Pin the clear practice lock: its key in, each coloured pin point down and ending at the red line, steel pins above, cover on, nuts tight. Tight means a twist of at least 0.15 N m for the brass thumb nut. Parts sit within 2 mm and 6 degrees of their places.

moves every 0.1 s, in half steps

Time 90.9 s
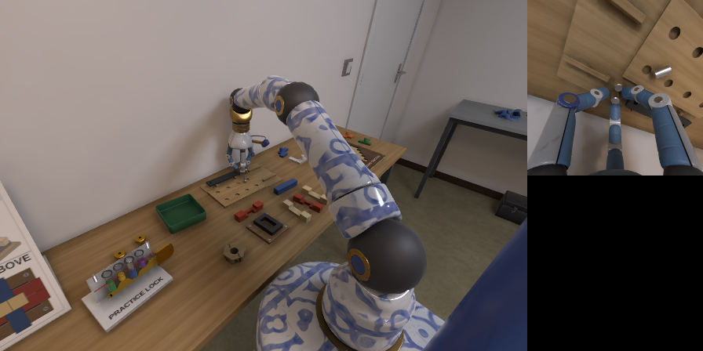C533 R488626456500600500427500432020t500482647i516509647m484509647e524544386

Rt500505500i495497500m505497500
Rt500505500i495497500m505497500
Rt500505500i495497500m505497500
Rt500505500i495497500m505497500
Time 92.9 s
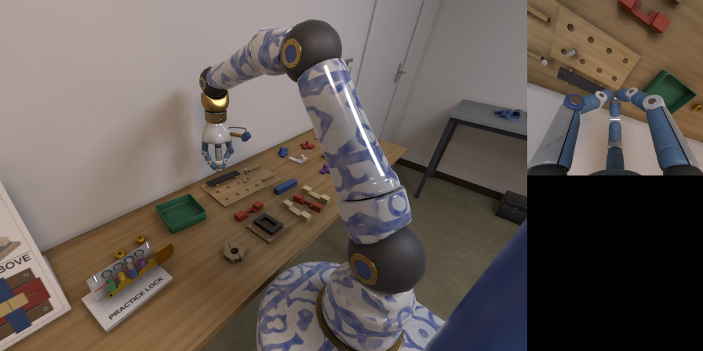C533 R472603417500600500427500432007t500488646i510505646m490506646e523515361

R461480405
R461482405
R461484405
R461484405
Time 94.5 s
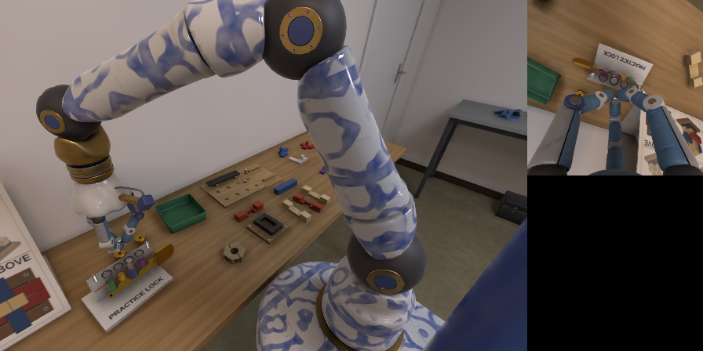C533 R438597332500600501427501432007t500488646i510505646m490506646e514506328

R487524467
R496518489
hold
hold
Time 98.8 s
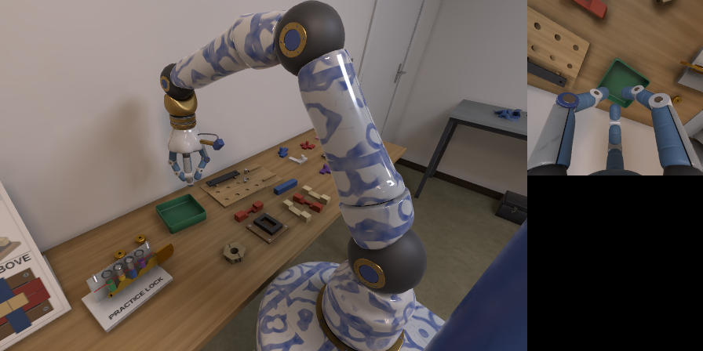C533 R458599394500600500427500432022t500481646i516510647m483510647e520510349

R545512594
R546512592
R546514592
R548516591
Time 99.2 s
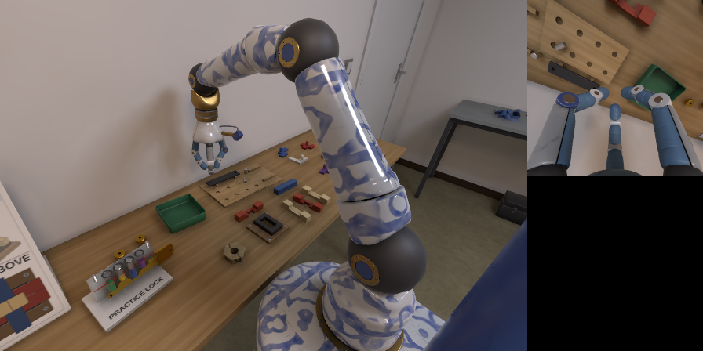C533 R469602417500600500427500432022t500481646i516510647m483510647e522515359

R552520588
R553522586
R553524584
R557528582
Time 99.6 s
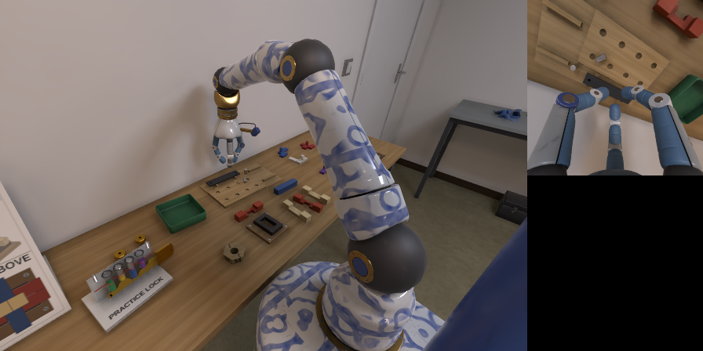C533 R479607434501600500427500432022t500481646i516510647m483510647e524523370

R558528580
R554528578
R544530562
R525534536
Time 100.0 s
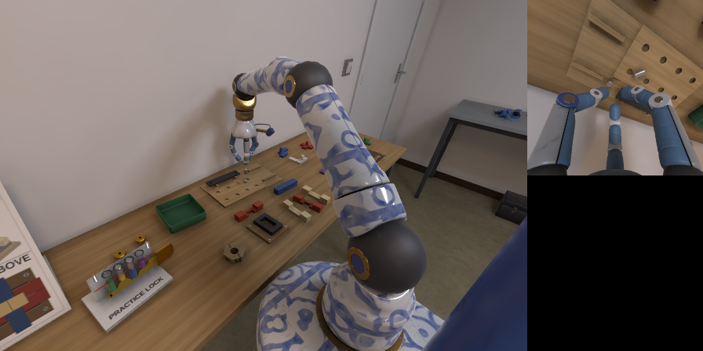C533 R492614452501600500427500432022t500481646i516510647m483510647e527533381

R511528514
hold
R500502500499500502500
hold
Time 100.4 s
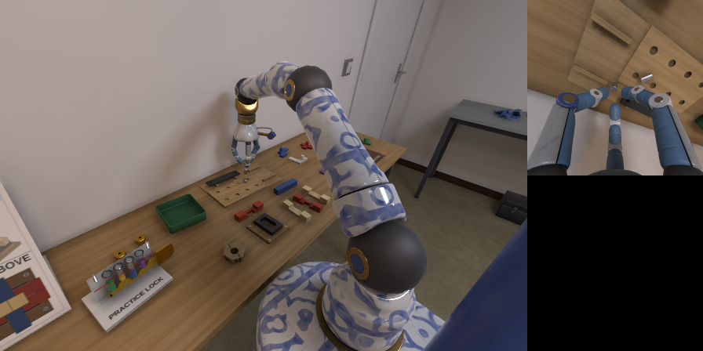C533 R492617453500600500427500432022t500481646i516510647m483510647e528535382

R500500500500500500500
hold
hold
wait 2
R500510500
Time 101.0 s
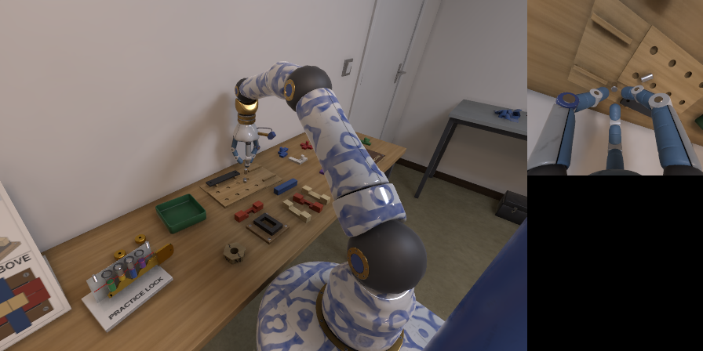C533 R492617453500600500427500432022t500481646i516510647m483510647e528535382

R499522502
R501530503
R502532501
R500526500
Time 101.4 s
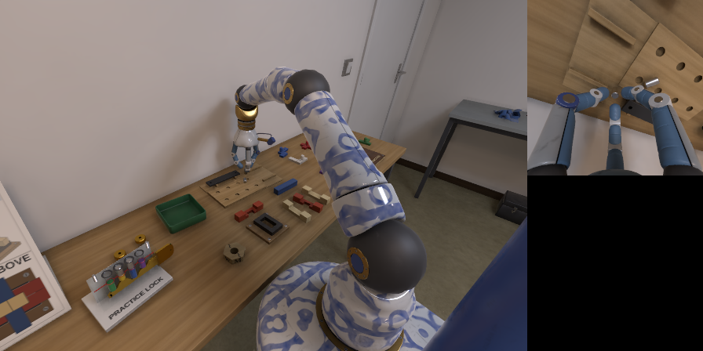C533 R493623453500600500427500432022t500481646i516510647m483510647e528538384

R500518500
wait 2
Rt500499501
hold
Rt500501501i497498500m503499500
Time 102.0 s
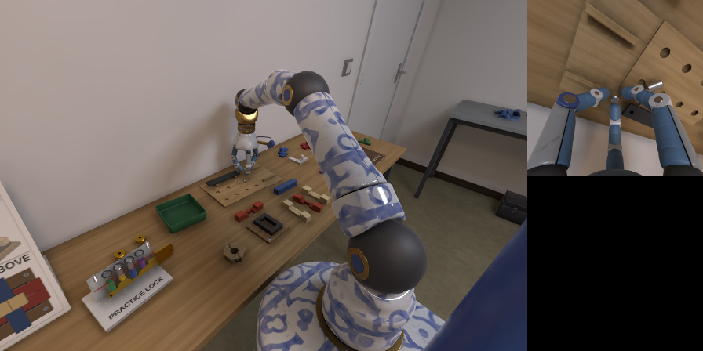C533 R493625453500600500427500432022t500482646i516509647m483510647e527538384

Rt500504501i496497500m505497500
Rt500504500i495497500m505497500
Rt500505500i495497500m505497500
R498504499t500506500i495497500m505497500
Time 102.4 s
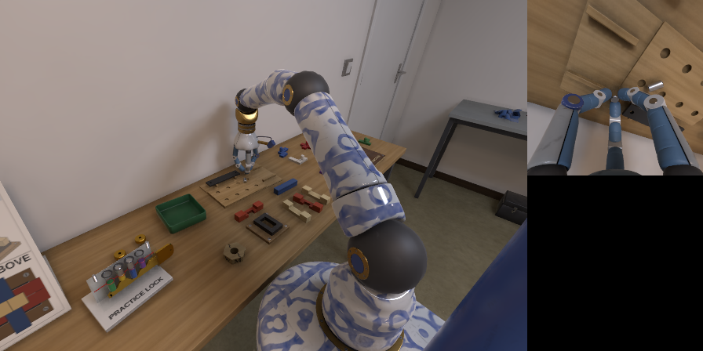C533 R493625453500600500427500432011t500486647i511506647m488507647e527538384

Ri495497500m505497500
Rt500502499i497498498m504498498
Rt500505497i492496495m508495495
Rt500509495i488493492m512493492
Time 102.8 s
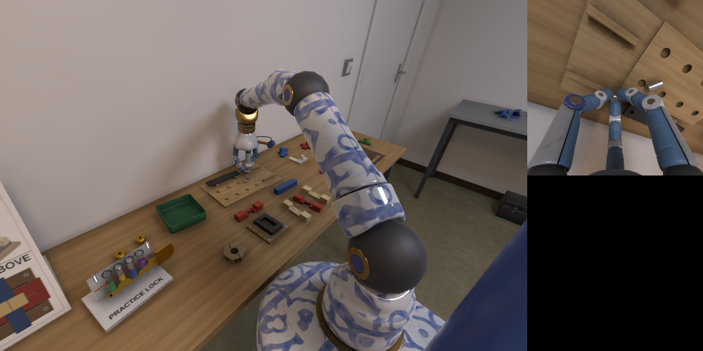C533 R493625453500600500427500432008t500487647i510505647m490505647e527538384

Rt500510495i487493492m513493492
R499500497
R499482497
R497458497e495482487
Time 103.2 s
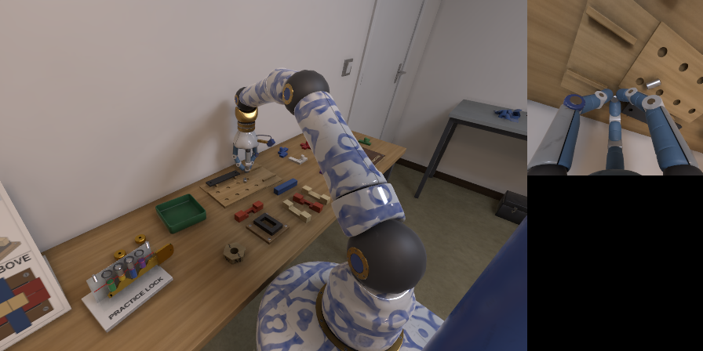C533 R492622453500600500427500432007t500488646i510505646m490505647e528538384

R490446480
R480446458
R470454436
R463462419
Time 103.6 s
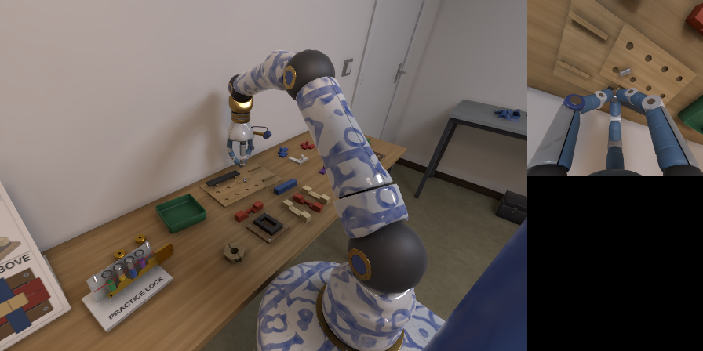C533 R487612442500600500427500432007t500488646i510505646m490505647e526528376

R459468413
R457470412
R457472412
R459474413
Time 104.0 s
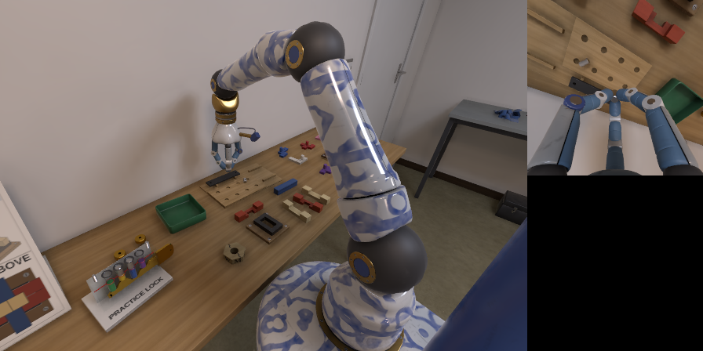C533 R478605422500600500427500432007t500488646i510505646m490505647e525516363

R458476410
R458480410
R458482410
R457484412
